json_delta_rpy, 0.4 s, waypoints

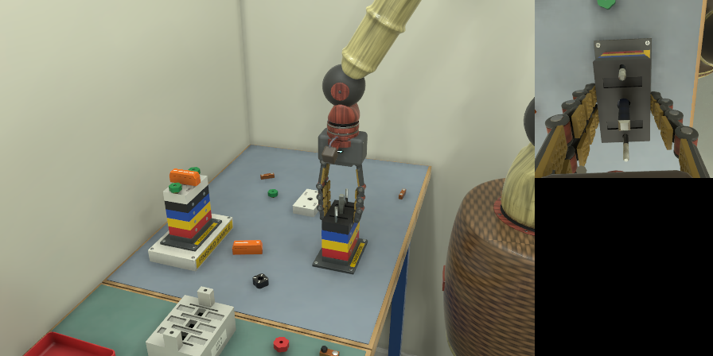R 425 8 113, 0 0 -100, -100 9 0, 57. Camera 244 1006 705, 29 -84 -45, -95 -30 -5

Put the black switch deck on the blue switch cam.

{"arm": {"position": {"x": -0.1, "y": 0.9, "z": -0.8}, "rotation": {"roll": 0.0, "pitch": 0.3, "yaw": 0.0}, "grip": 0.51}}
